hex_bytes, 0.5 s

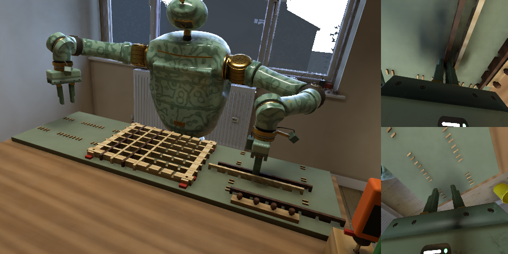R -467 326 946, 0 100 0, -67 0 -74, 30. L 242 419 663, 0 100 0, -36 0 -93, 7. Base. Camera 1231, 3 39 92, 100 -8 0

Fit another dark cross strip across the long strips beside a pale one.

800800800800800800BA976C8016427FE7FD8C8FFF800800800
